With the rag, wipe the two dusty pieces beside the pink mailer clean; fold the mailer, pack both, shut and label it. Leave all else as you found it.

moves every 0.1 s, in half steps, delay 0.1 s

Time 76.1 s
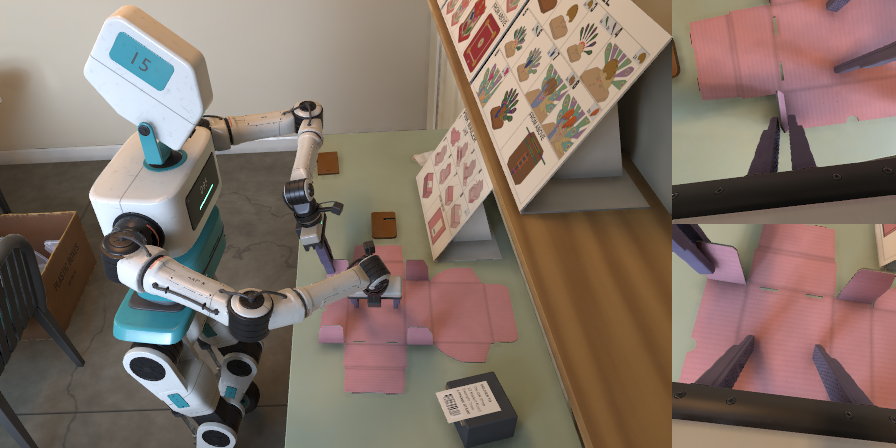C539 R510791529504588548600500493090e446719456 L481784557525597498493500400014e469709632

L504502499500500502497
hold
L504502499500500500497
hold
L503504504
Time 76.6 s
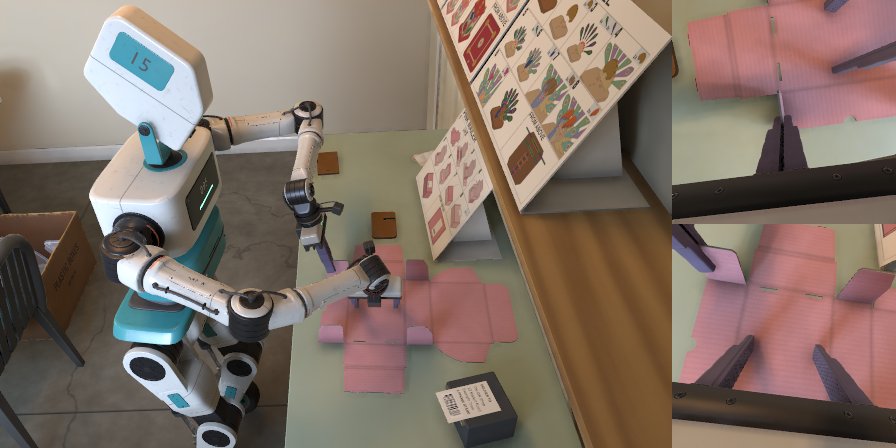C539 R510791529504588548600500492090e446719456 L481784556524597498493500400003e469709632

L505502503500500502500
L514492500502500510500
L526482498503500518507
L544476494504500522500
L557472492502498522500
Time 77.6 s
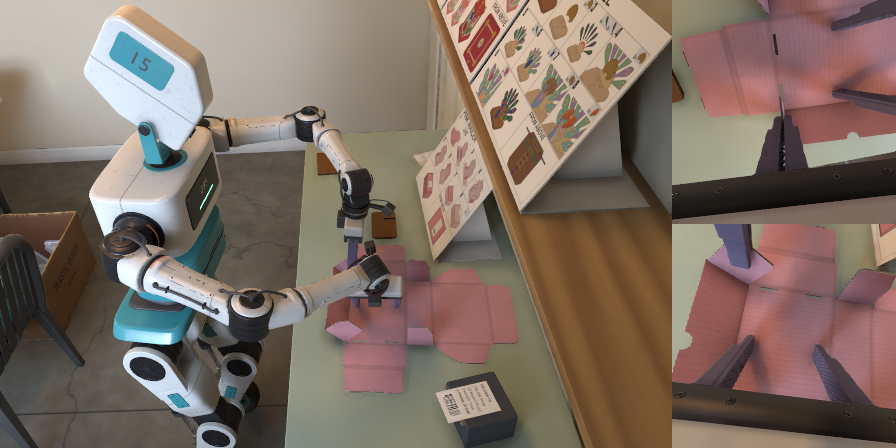C539 R510791530504587548600500491090e446719456 L495778555491600501491501400003e471708622

R491536495 L552540495
L534532496
L516516497500500498535
L508510497
hold
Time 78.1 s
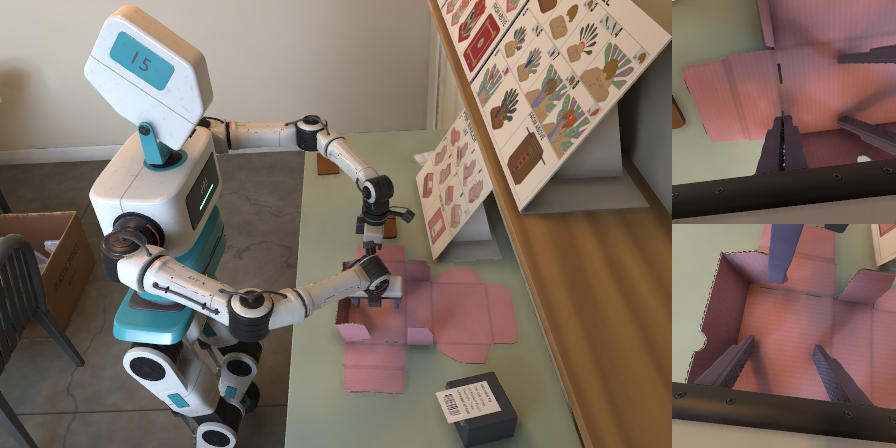C539 R510791530504587549600500491090e446719456 L506784554489599501492500400003e472711616

hold
hold
hold
L508496501500498498500
L540470497500500486500
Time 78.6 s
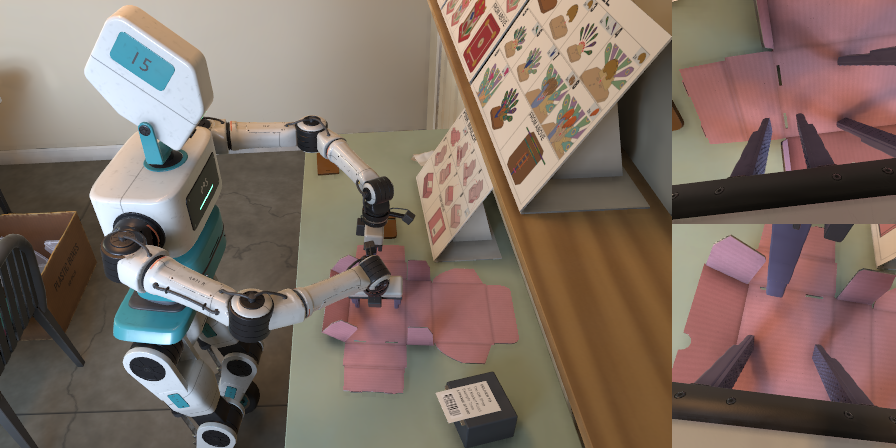C539 R510791530504587549600500491090e446719456 L506784554489599501492500400039e472712616

L574444495498500476500
L597448495497500472500
L609468495499500470500
L615484494499500470500
L608490493497500472500
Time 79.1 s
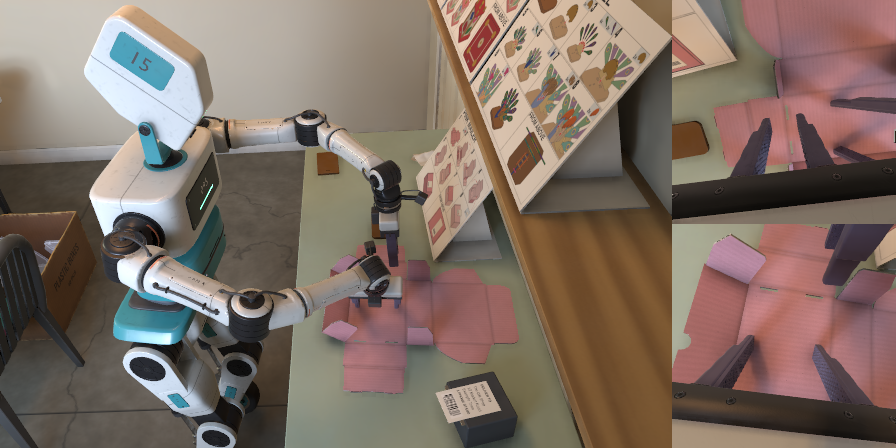C539 R510791530504587549600500491090e446719456 L526773553511599499493500400039e472705612

L568496496499500482500
L524502500501500492500
hold
hold
hold
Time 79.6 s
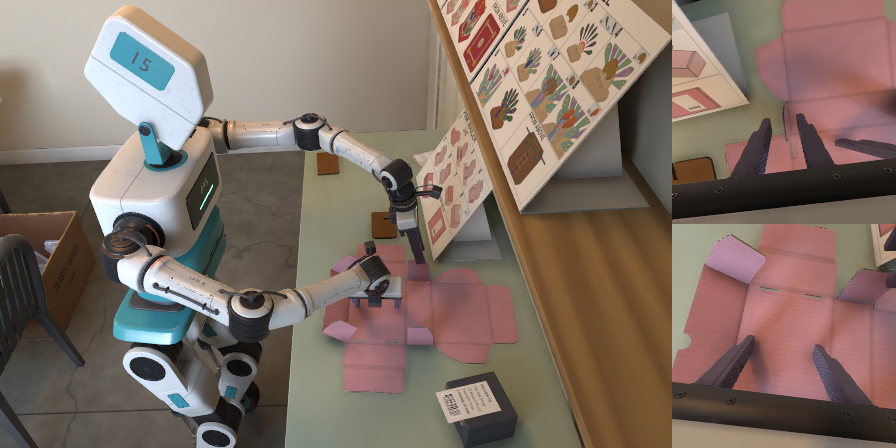C539 R510791530504587549600500491090e446719456 L541772553524597499493500400039e472705607

hold
hold
L502504498
hold
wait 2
L510524498
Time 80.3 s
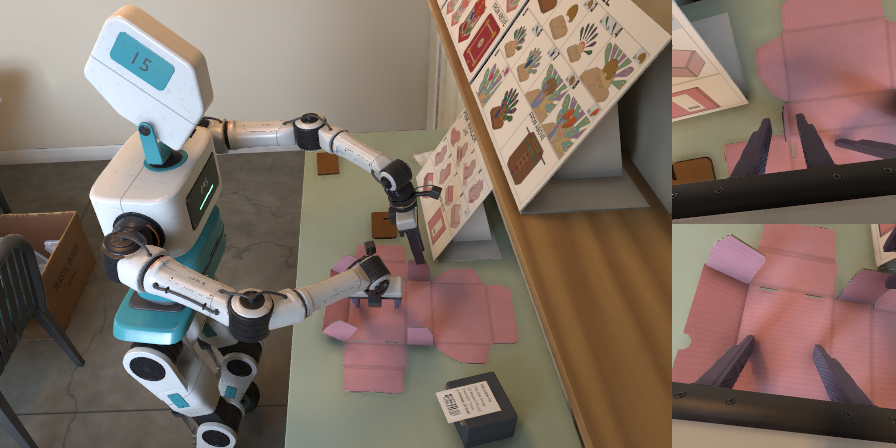C539 R510791530504587549600500491090e446719456 L541772552524597499493500400039e472705607

L516542497500502500500
L518548497500504500500
L518544497500502500497
L516536499
L510528498
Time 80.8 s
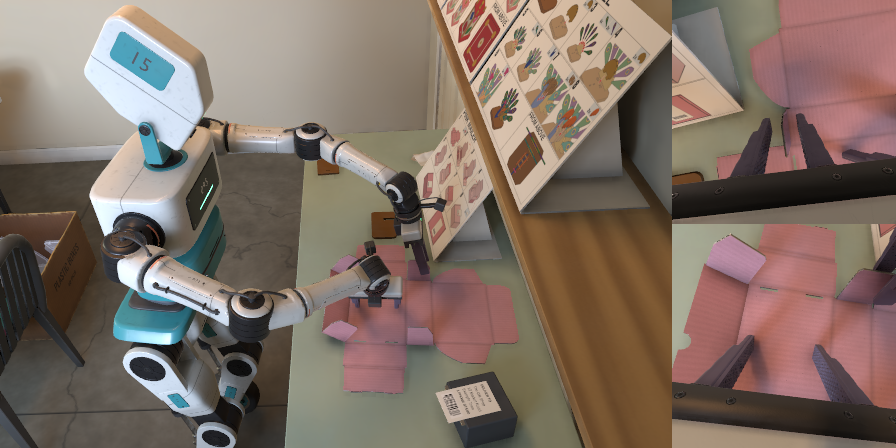C539 R510791530504587549600500491090e446719456 L544782552524597498491500400039e472710603

hold
L504506499500502500497
hold
L502504500500500500497
hold
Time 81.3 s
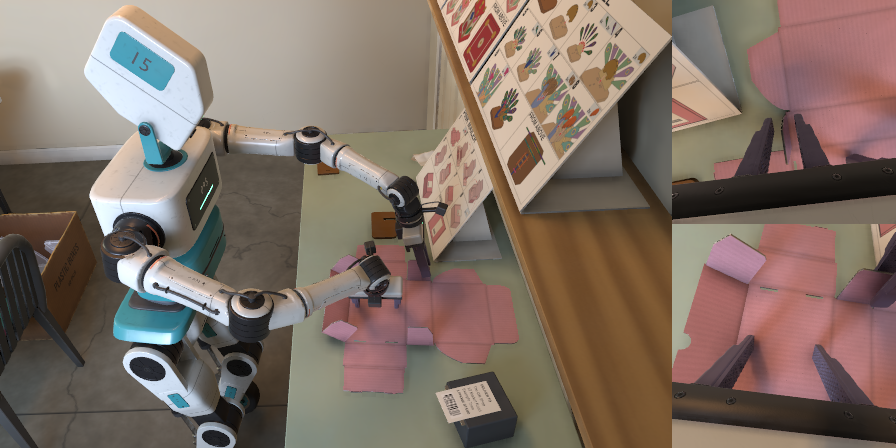C539 R510791530504587549600500491090e446719456 L545784552524597498490500400030e472712601

L502504500500500500497
L504502499
L504502499500500502497
hold
L502504500500500500497
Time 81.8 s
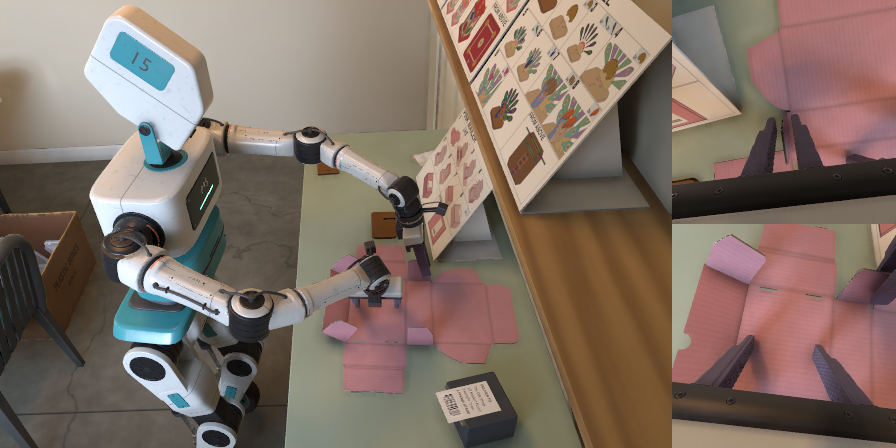C539 R510791530504587549600500491090e446719456 L545784552524597498491500400024e472712601

hold
L502502500500500500497
L502502500
L502502500500500500497
L502504500
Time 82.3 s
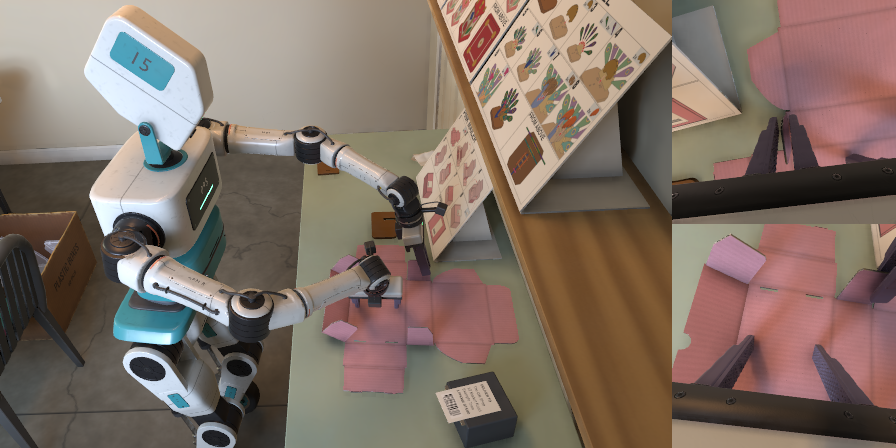C539 R510791530504587549600500491090e446719456 L545784552525597498491500400015e472712602

L504504499500500502497
hold
L502504500500500500497
hold
L502502500500500500497
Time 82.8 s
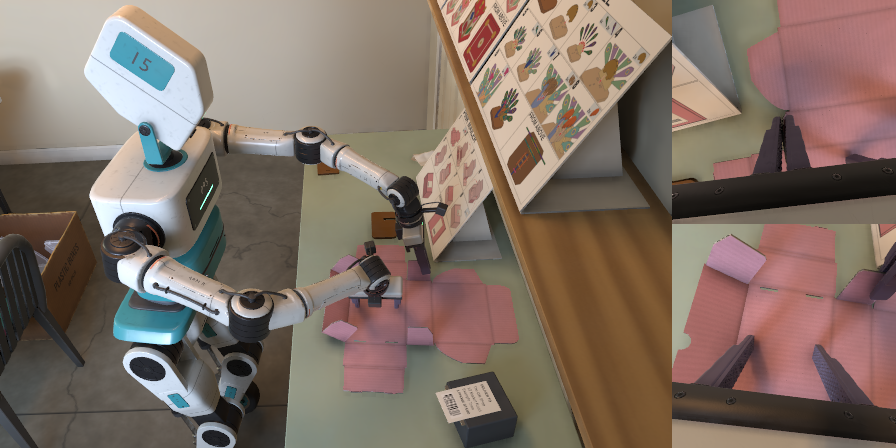C539 R510791530504587549600500491090e446719456 L545784552525597498491500400007e472712601

hold
L503500504
L494492503501500494500
L482480501499500484500
L464472502498500478500
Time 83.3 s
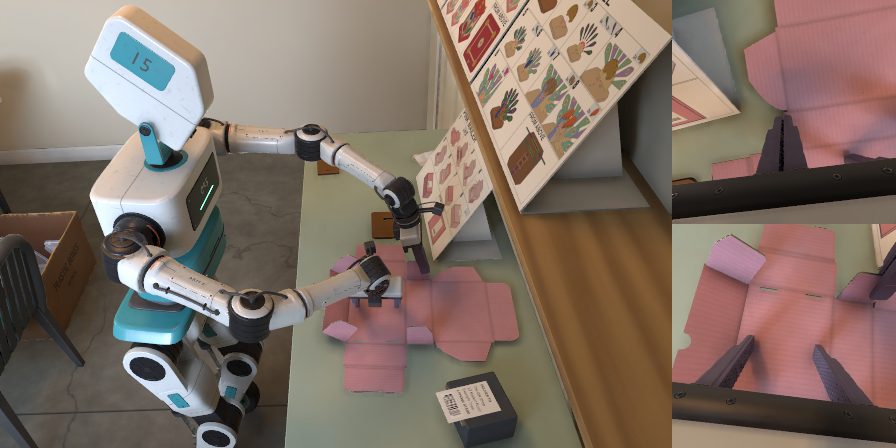C539 R510791530504587549600500492090e446719456 L544783551529596498491500400003e472711604

L452470502498500476507
L441478502498502478500
L437490501499504480500
L435506499498504488500
L437520499499504496500e494498525
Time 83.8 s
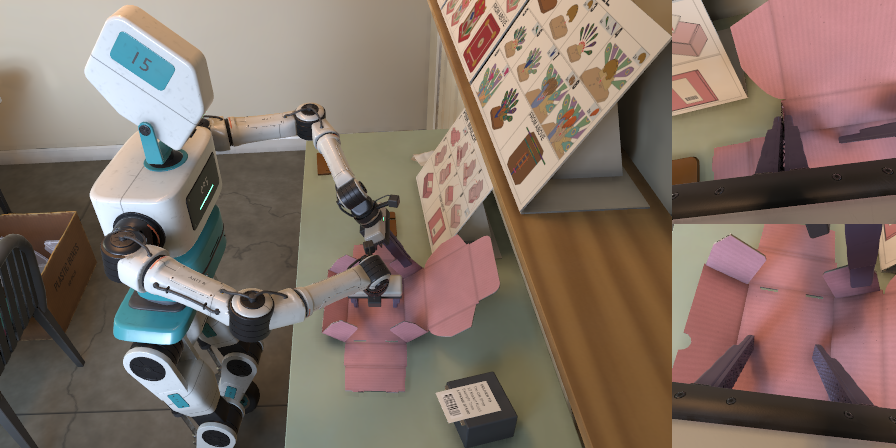C539 R510791530503587549600500494090e446720456 L531778553554584496492500400003e471707624

L441536500
L451544498
L475540496501502506500
L497532496
L506526497
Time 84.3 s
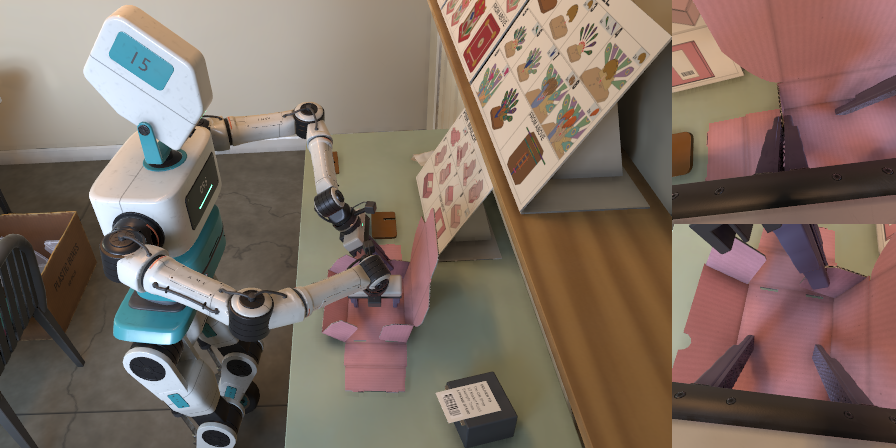C539 R510791530503587549600500494090e446720456 L521783554556583496492500400004e470708628

hold
hold
hold
R499510492 L504516497500502502492
R498480488492502501494 L502516500
R499436472486502500500
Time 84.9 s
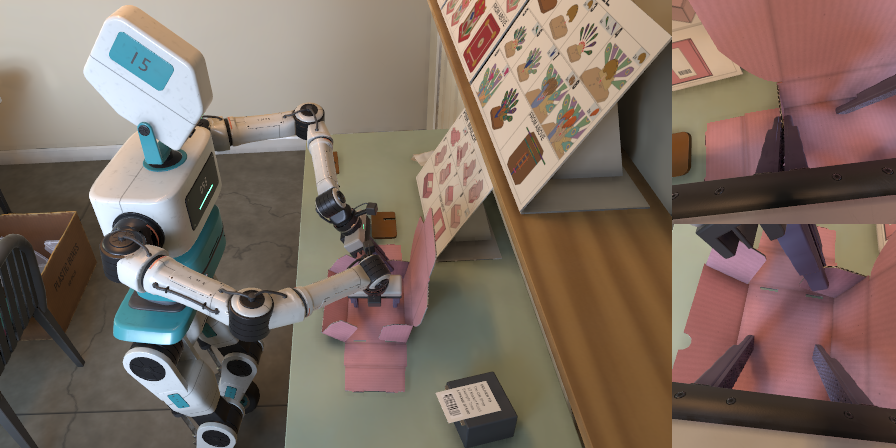C539 R509791530503588548600500494090e446719456 L521784554555583495492500400003e470709628

R496402456478502500500e502418487
R483406438472500501500
R469422426472500503500
R453444417472500503500
R438470413472500503500
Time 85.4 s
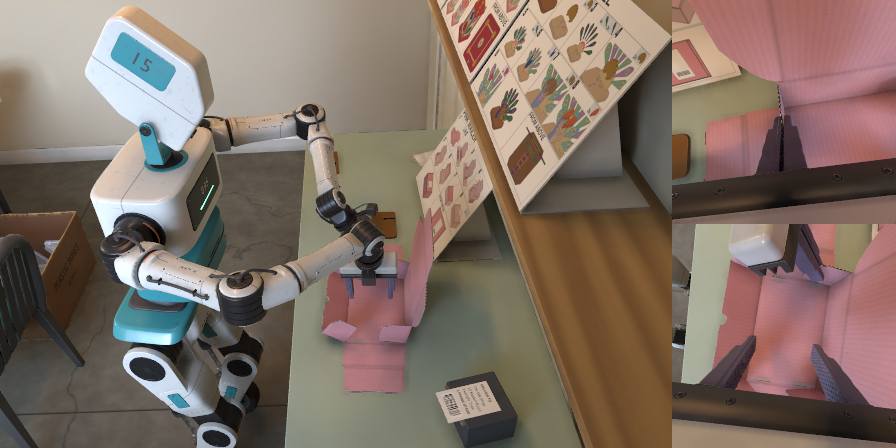C539 R506771519503595532600499493084e444702451 L521784554556583495491500400002e470709628

R436516424472500503500
R441552441474500504500
R462550468484498503500
R488528488
R515516495498500502500
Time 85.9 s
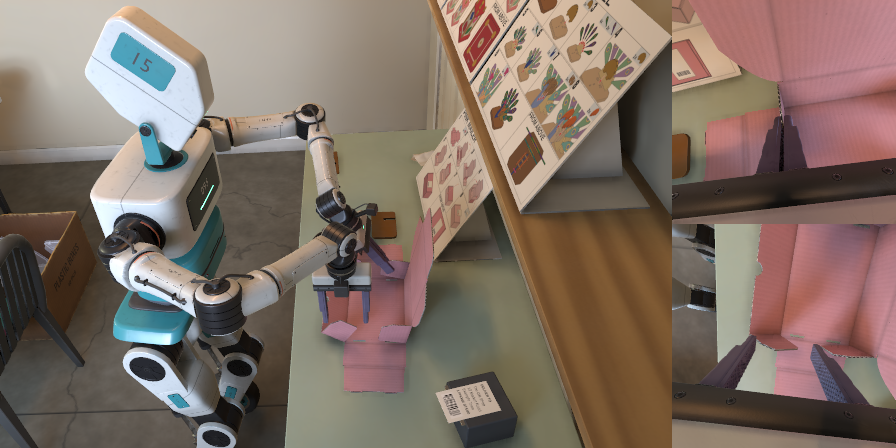C539 R491772499501600508600499493084e437697441 L521784554556583495491500400002e470709628

R536510496
R550500497499500496500
R562496495498500488500
R566506495499500484500
R562516495500500486500
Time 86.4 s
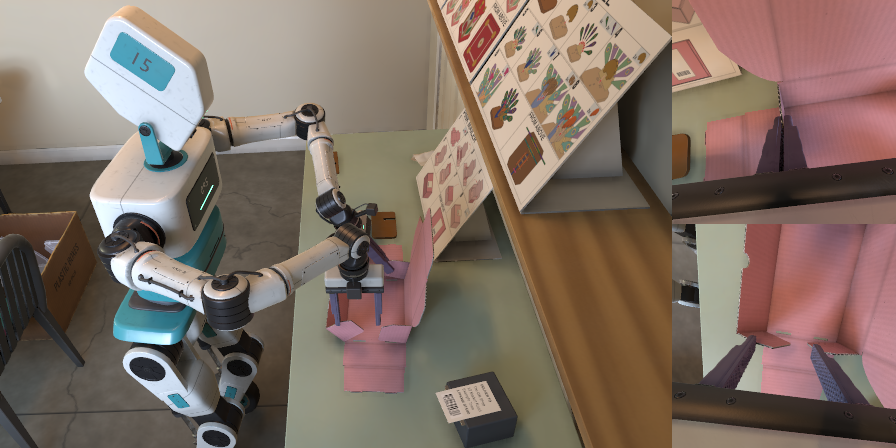C539 R499773498503600507600497494084e440698445 L521784554556583495491500400002e470709628

R542536497500500500500
R524552498500500514492
R504548499500500512500
R491544497499500504492 L500512500501500504540
L500512500501500504540
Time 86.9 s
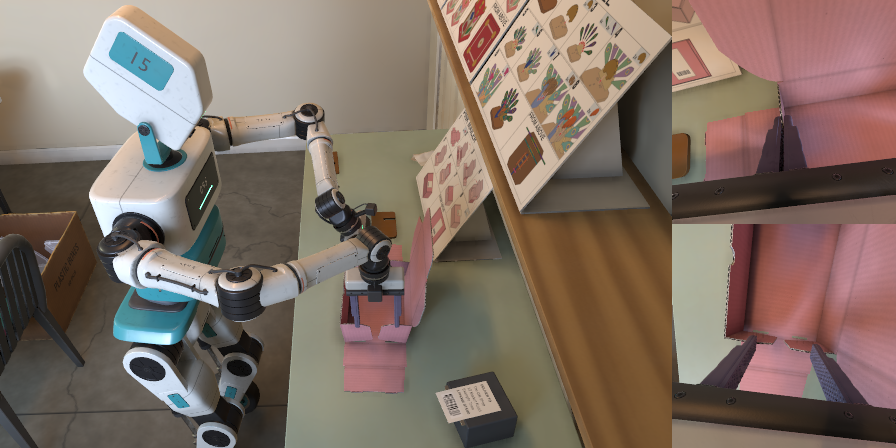C539 R509775498503600508600498494082e445701452 L521784554556583495490500400002e470709628

L502510500501500504540
L504508499501500504538
L504502497
hold
L500502500500498498500
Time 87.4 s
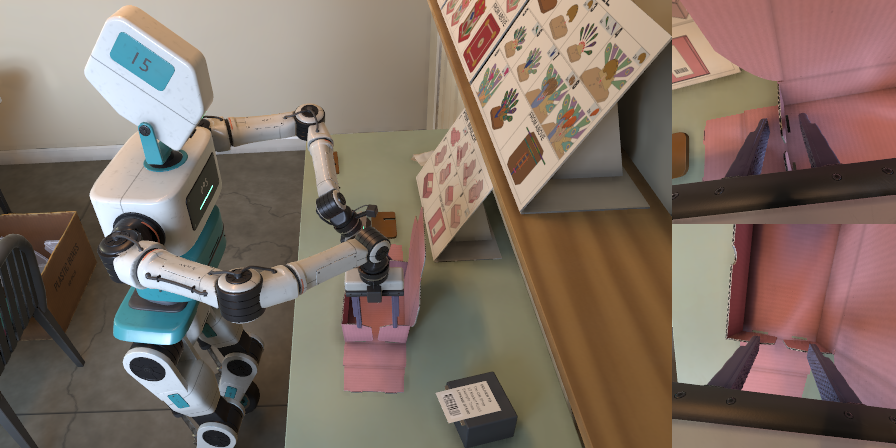C539 R509776498503600508600497494073e445702452 L521785554555583495490500400046e470710628

L488510502498496474500
L474514502496494454500
L480508499496496466500
hold
hold
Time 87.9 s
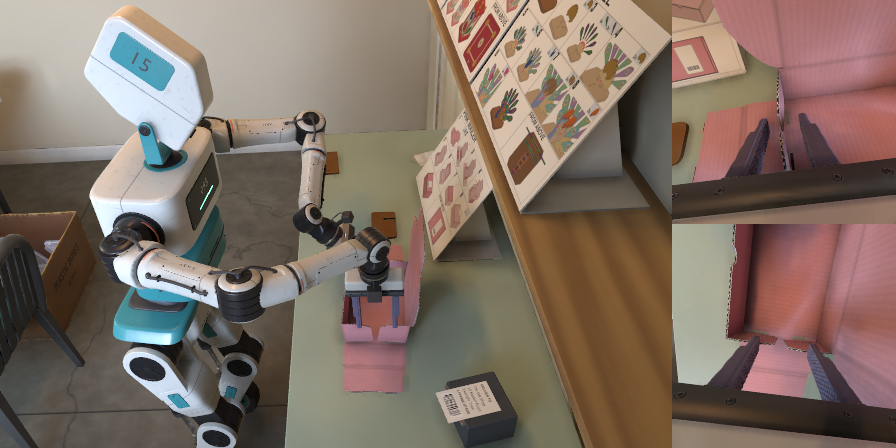C539 R509776498503600508600498494073e445702452 L516787554571570495493500400046e470715628

hold
L506506499501502494492
L510508498500504490500
L508508497499502494500
L506504497500500498492
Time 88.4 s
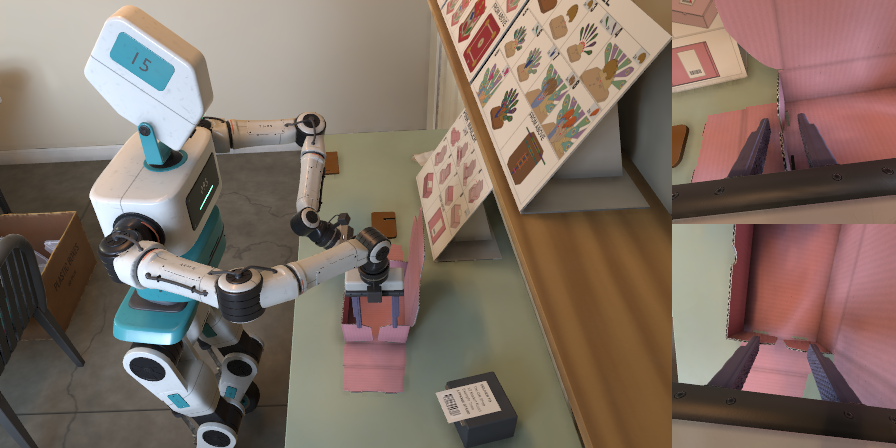C539 R509776498503600508600498494073e445702452 L517787554576565494492500400038e470716628

hold
L504502499500500500492
hold
L502504500500500500492
Le502492498
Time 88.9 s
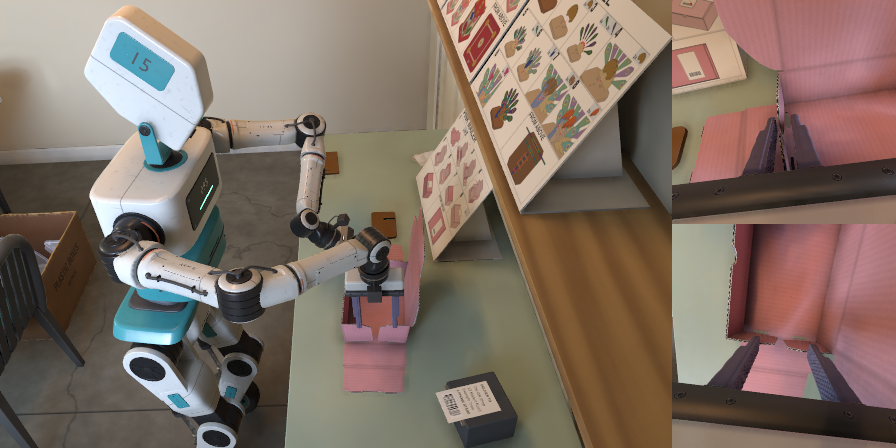C539 R509776498503600508600498494073e445702452 L518787554577564494492500400022e470717628

L504504499500500502494
L504502497
L504502497500500500497
hold
L502504500
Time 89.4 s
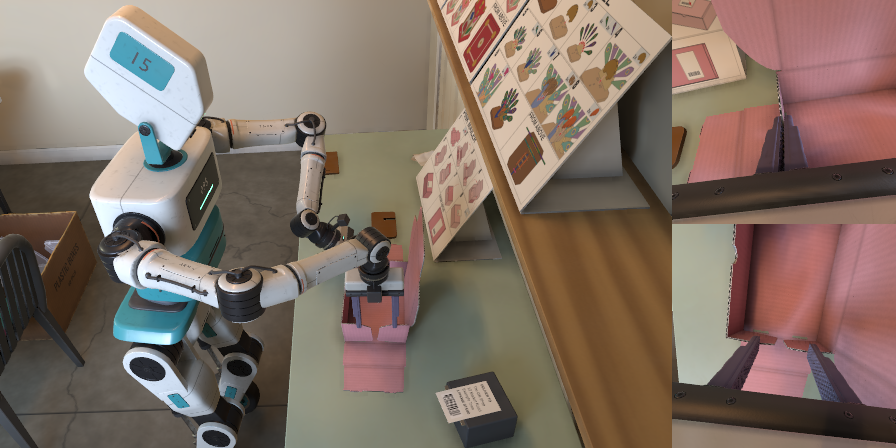C539 R509776498502600508600498494073e445701452 L518787554577564494492500400003e470716627

L502516500
R493534495 L502526500500500500497
R493510497 L502528500
R492484491499506504492e495482495
R491466459505534495500e467470453 L502528502
R491460422512566488500e436474414
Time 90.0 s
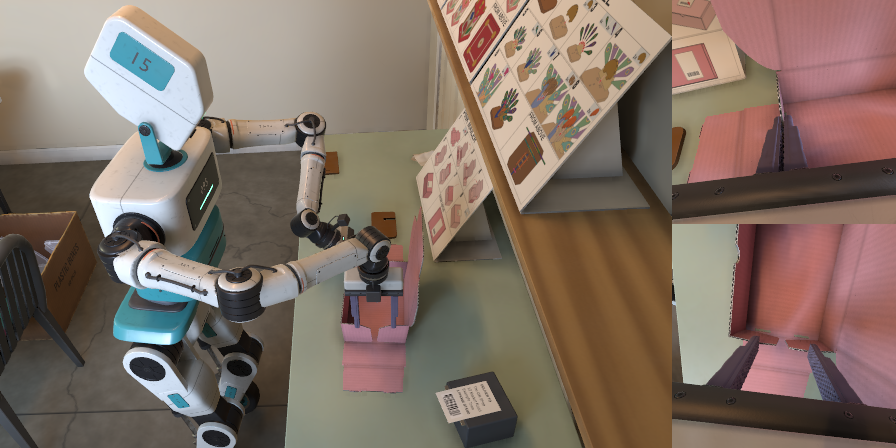C539 R508775497501600507600499492075e445700452 L518787554576564493492499400003e470716628

R493478404516578485492e425494407 L502528502
R497498401514580485500e423502420
R501518402514580485492
R504532408514580485500
R502554420514580485492
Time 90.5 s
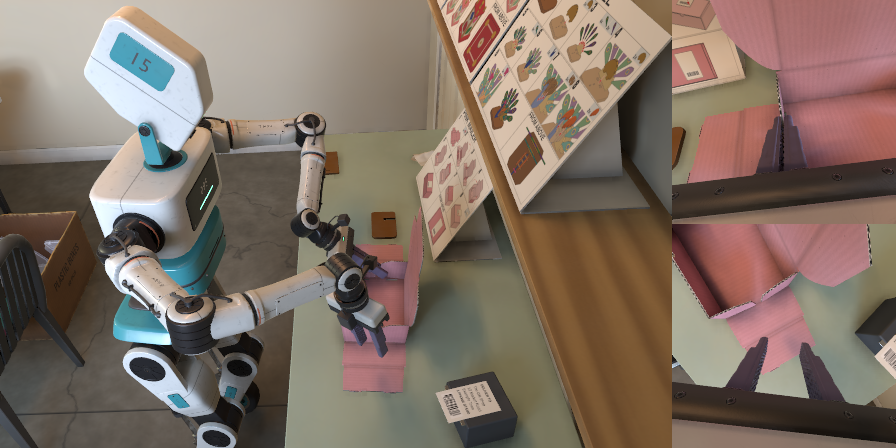C539 R506770472523597511569492428049e425698429 L518787554576564493492499400003e470716628

R502572439514580485500
R499584462514582485492
R497586482514576485500
R497560496508546490492
R500532502
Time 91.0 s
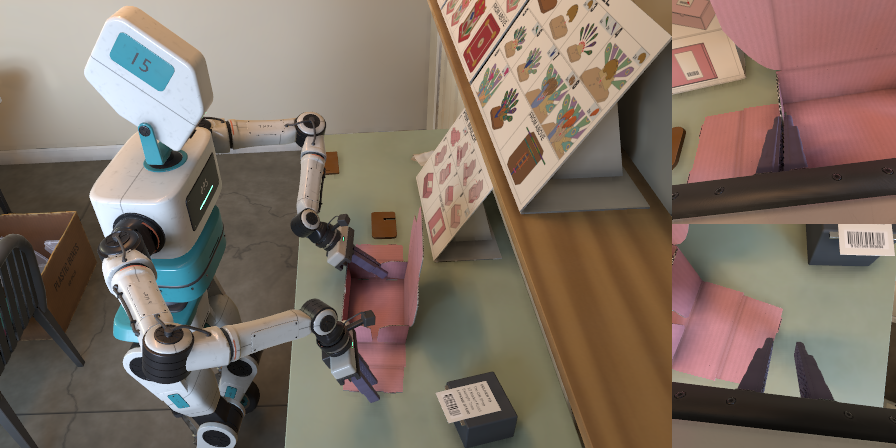C539 R505789458541591499499499400033e415707422 L518787554576564493492499400003e470716628

R504516513500502500492
R504512522
R503502518500500502493
R503490518504498501500e506490501
R504472513513498502497
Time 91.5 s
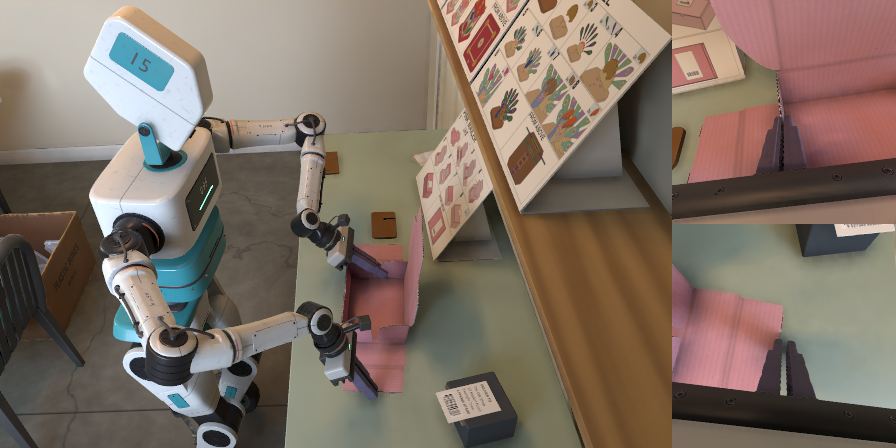C539 R505791460543590496492500400008e417708423 L518787554576564493492499400003e470716628

R504458513524500500500
R504466524542500499500
R506480534554498497500
R507502539550500495500
R508514543540500497500
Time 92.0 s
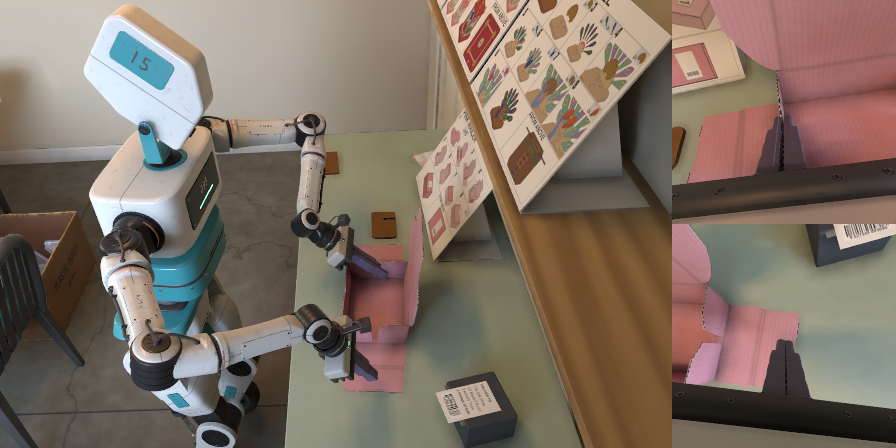C539 R505783467544587524493530405000e410708420 L518788554576564493492499400003e470716628

R506496537522500498500
R507470527
R505456532
R506458535500500500540
R504476524500500502540
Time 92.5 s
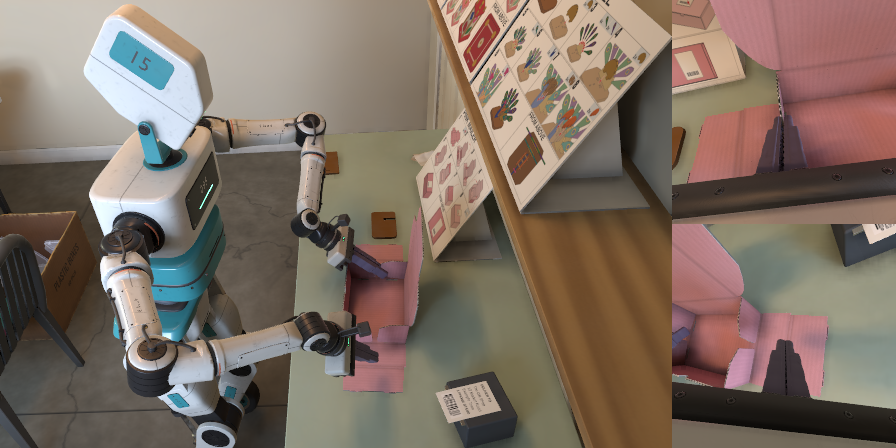C539 R506778477546580539493547412000e409709419 L518788554576564493492499400003e470716628

R503496508500500502540
R504504499500500500540
R504504499500498500534
hold
R503502504500500500500
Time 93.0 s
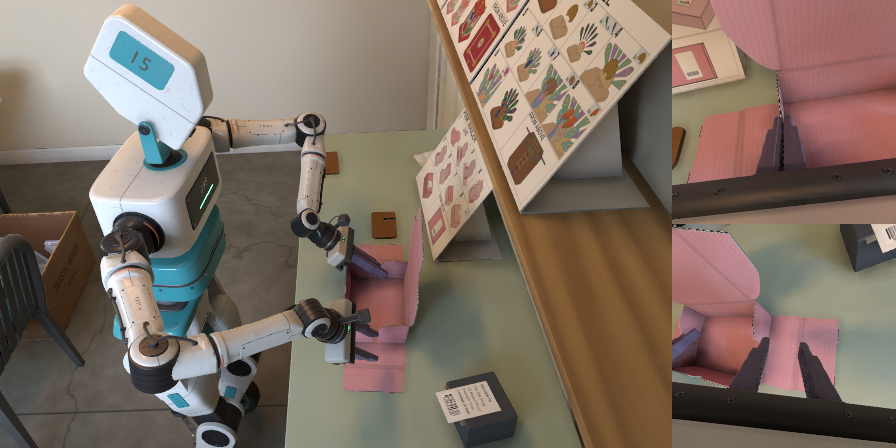C539 R506774480546580539493547412046e410708420 L518788554576564493492499400003e470716628

R505496528499504494500e504490501
R507490554502508487500e509490503
R509496565509510484500e511500504
R509512563515510483500e507518503 Le499516496
R506522558511510482500
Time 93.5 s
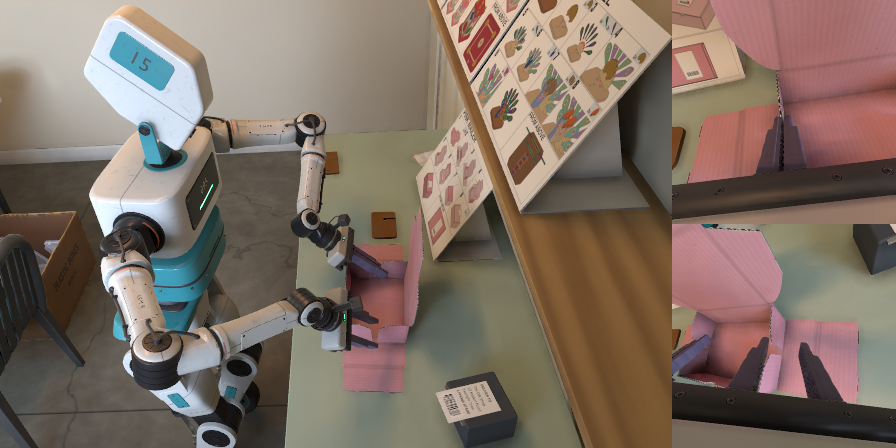C539 R507773488552576538493548413046e412707420 L518788554576564493492499400003e470716628

R505526552501510484500
R504522534479508485500
R507516515461506488500
R507512507454506490500
R507514505454506490492e563500546
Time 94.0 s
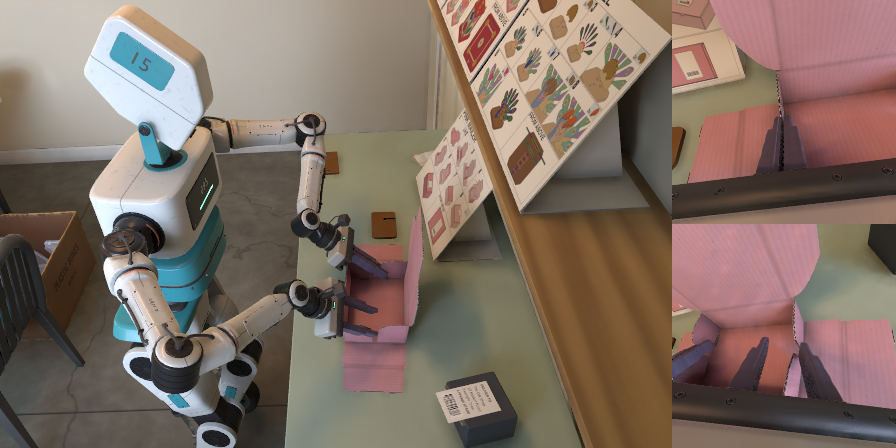C539 R508778501567569527494541409046e419715425 L518788554576565493492499400003e470716628

R510526498460504491500e552506542
R513536492468502489500e536520534
R514546487472502491500
R514540489474502490500
R508524490485502495492
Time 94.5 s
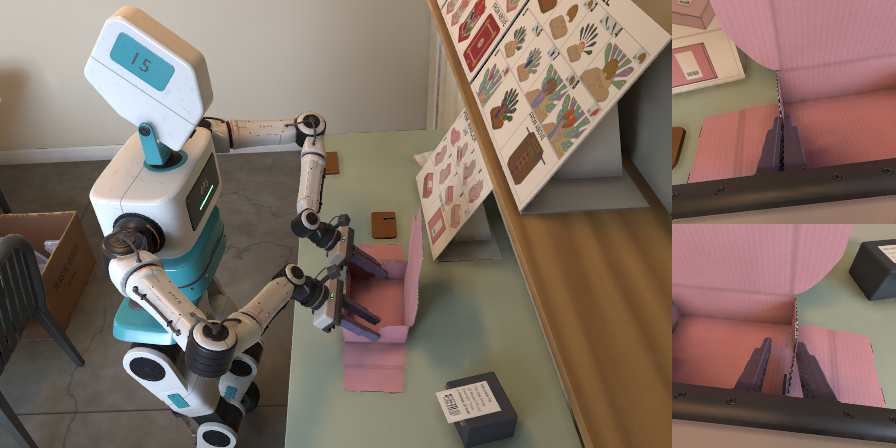C539 R510785500575567499493507400038e431718435 L518788554576564493492499400003e470716628

R505508491
R502500489500500500492
R503498493
R504496497500500500492
R502496500
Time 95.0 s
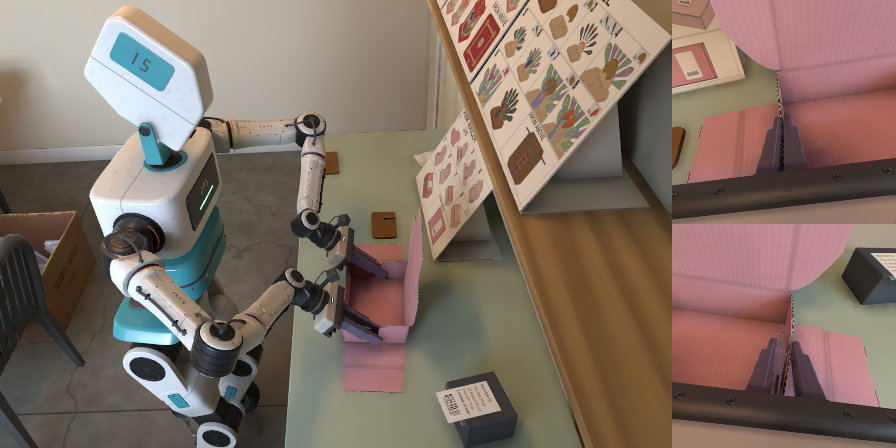C539 R511787498577564494492500400022e432720436 L518788554576564493492499400003e470716628

R502496500500500502494
R502498500
R502500500500500500497
hold
hold
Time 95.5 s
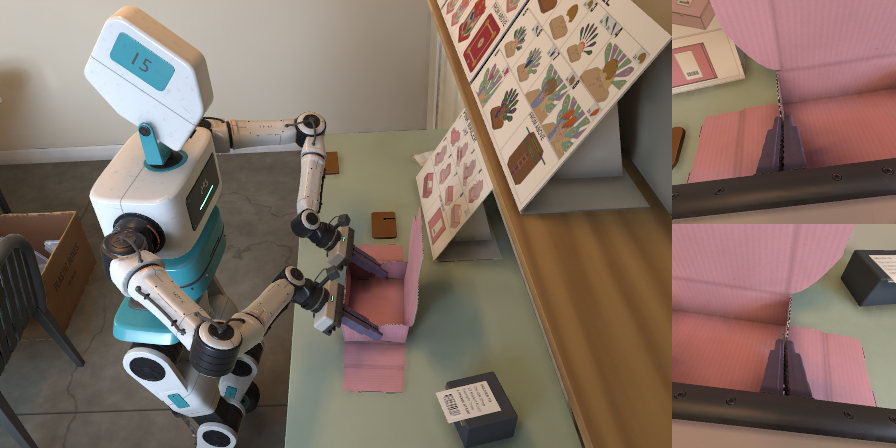C539 R511786498576564494492500400003e432720436 L518788554576564493492499400003e470716628

R503502491 L501526494
R503502481500500500497 L500526486
R502502477 L499526480
R500502478 L497526482
hold
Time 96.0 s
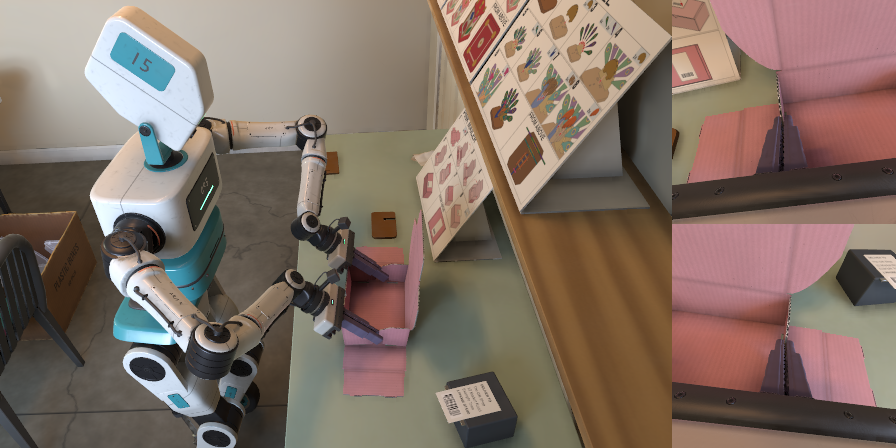C539 R511786495576564494492500400002e430719434 L518788550576564493492499400003e470717625

R502502498
hold
R502502502500498500500
hold
R502502500
hold
hold
R500500500
hold
L499526504
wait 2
R500500500500500500526
hold
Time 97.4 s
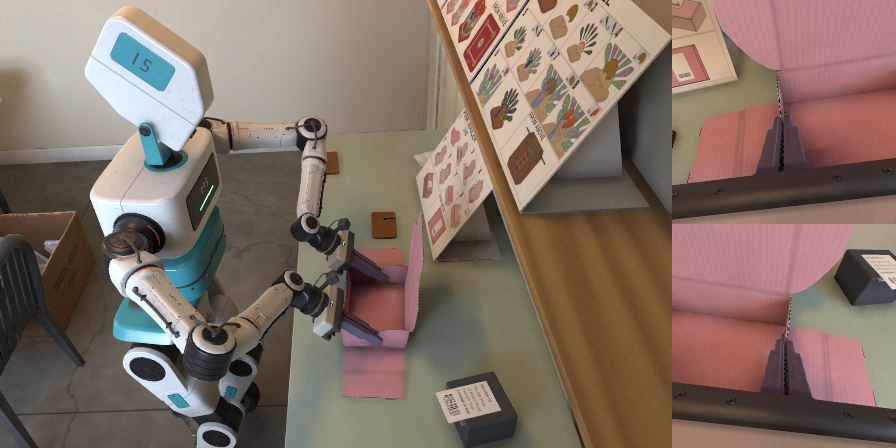C539 R510786494576564494492500400002e429719433 L518788550576564493492499400003e470717624

L499526504502498500500
hold
hold
hold
R496488501501500504500
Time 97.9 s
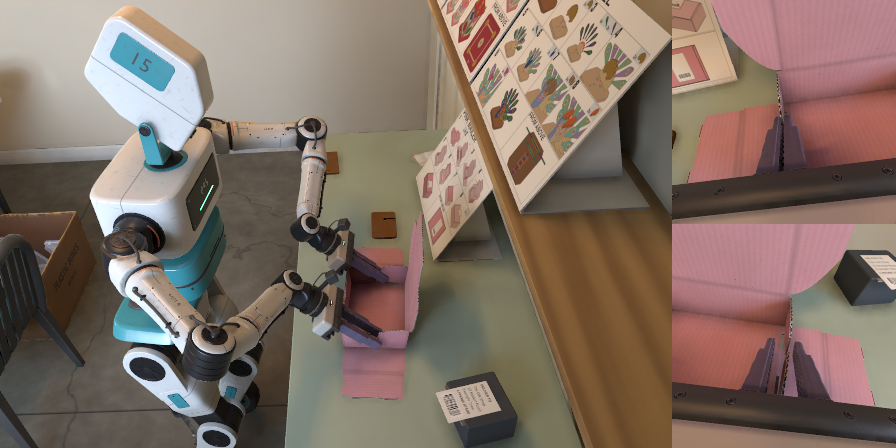C539 R510785494576564493492500400028e429719433 L518788550576564493491500400003e471717624

R484462503502500512500e499460492
R476444502501500518500
R472440503501500518500
R478448479501500518492
R491462437501502518500
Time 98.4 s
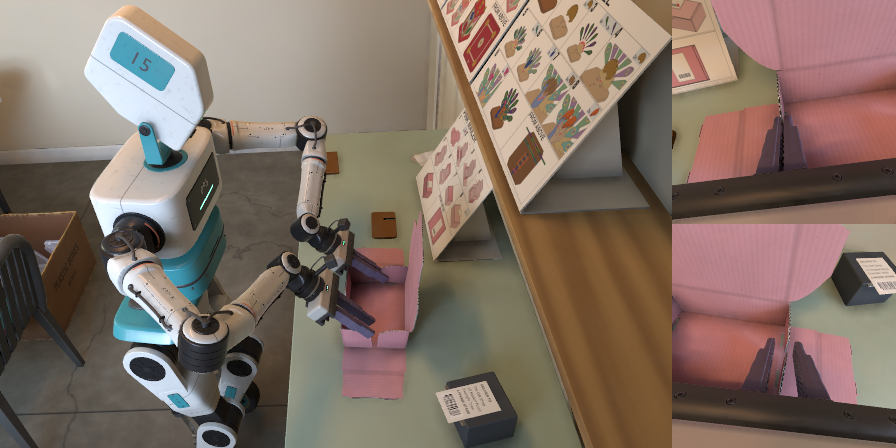C539 R505774495569572494492500400028e428710431 L518788550576564493491500400003e471717624

R498476409503502518500
R501486398503500516500e432478457
R503500398500500514500
R503520402501500516492
R505544412501500516500
